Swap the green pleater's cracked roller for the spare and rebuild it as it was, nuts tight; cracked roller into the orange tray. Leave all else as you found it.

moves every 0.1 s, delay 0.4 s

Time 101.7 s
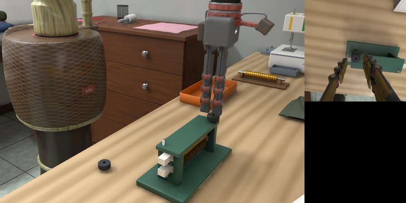C521 R535559400499600500457500410041e471439467

R499506501500509500500
R499514501500516500500
R499516501500512499500
R499511501500504499479
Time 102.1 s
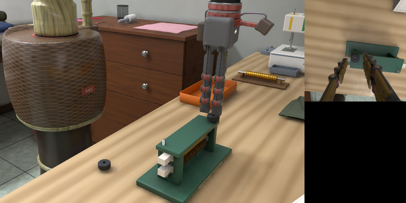C521 R535559399499600500457500410041e470439467

R498505501
hold
hold
hold
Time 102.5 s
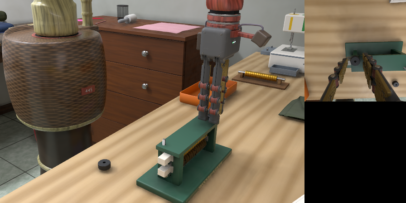C521 R535564399500600500443500418041e471442466

hold
hold
hold
hold
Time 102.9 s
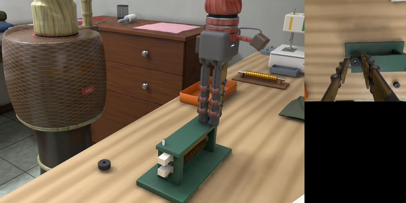C521 R534565399500600500443500418030e471443466

R499498500500500500492
hold
hold
hold
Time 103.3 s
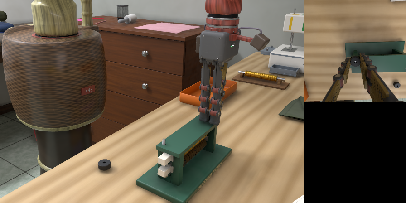C521 R535565400500600500443500418026e471443466

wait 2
R499498500500477500490
R499498500500453499500
R498498500500444499500
R498498500500444499500
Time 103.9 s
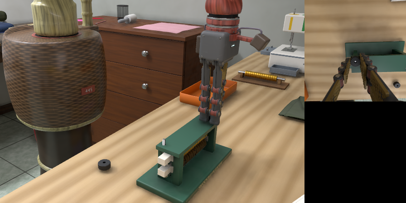C521 R535565400500600500443500418025e471443466

R499498500500443500500
R499498500500443500500
R499498501500443499500
R499498501500443499500
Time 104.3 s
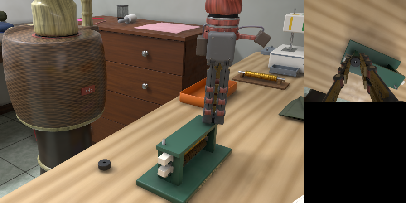C521 R535565400500600500494500400025e471443466

R499498501500443500500
R499498501500443500500
R499498501501444500500
R499498501501444500500
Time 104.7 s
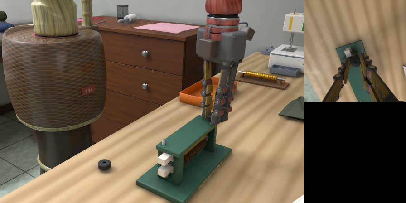C521 R534565399500600500570500429025e471443466

R498498501501443500500
R498498502500443500500
R498498502500443500500
R498498502501443500500
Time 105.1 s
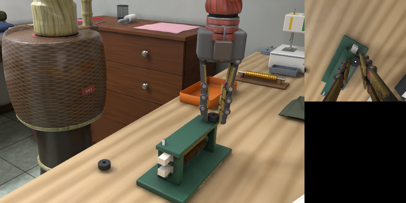C521 R535565399500600500600500504025e471443466

R498498502501443500500
R498498502501443500500
R498498501501443500500
R498498501501444500500
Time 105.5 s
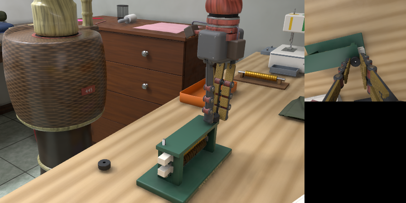C521 R535565399500600499564501577025e471442466

R497498501501444500500
R497497501501443500500
R497497501500443501500
R497497501500443501500
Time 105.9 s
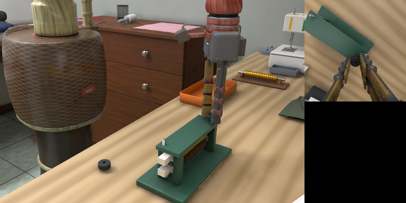C521 R535565399500600499485501599025e471442466

R497497501500443500500
R497497501500443500500
R497497500500444500500
R498497500500447500510
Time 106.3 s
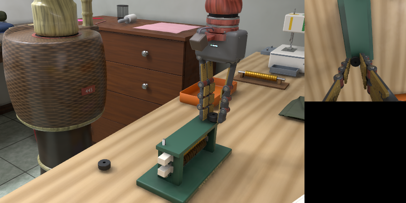C521 R535565399501600500417501555025e471442466

R498497500500465500500
R498497500500488500500
R498497500500518500500
R498498500500543500500
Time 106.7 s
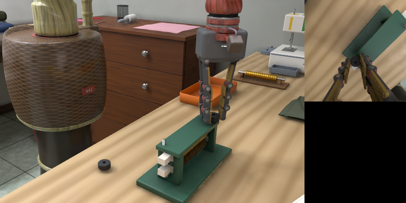C521 R535565400500600500403500475025e471442466

R499499500500555500500
R499499500500557500500
R499499500500557500500
R499498501500557500500
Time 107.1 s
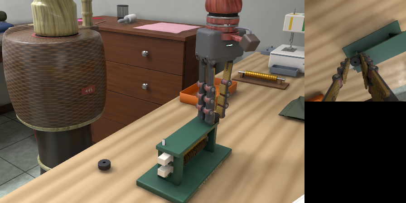C521 R535565399500600500410500456032e471442466

R499498501500557500500
R499498501500557500500
R499499501500556501500
R499498500500556501500
